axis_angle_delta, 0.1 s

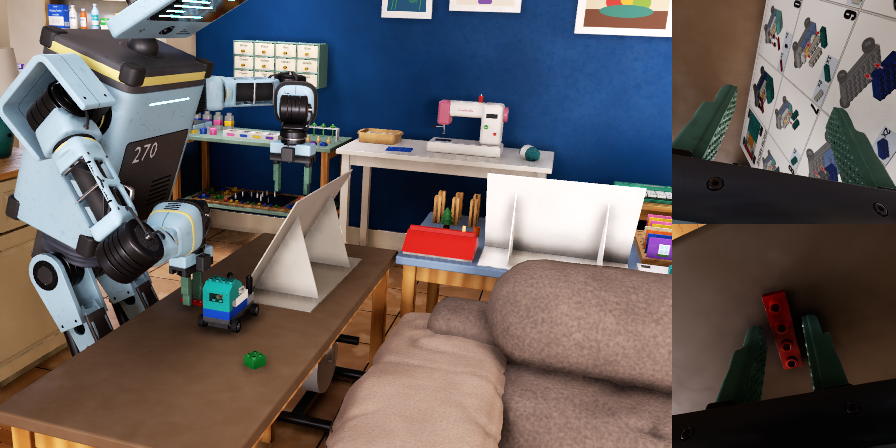R 215 -44 14, 0 -1 -100, 12 99 -1, 29. L 350 250 237, 0 0 -100, 100 1 0, 70. Base. Camera 1010 -1412 655, -29 92 -28, 95 32 4

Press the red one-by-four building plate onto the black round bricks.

right position: 0.0 0.0 0.0; gripper: 0.0
left position: 0.0 0.0 0.0
base: 0.0 0.0 0.0
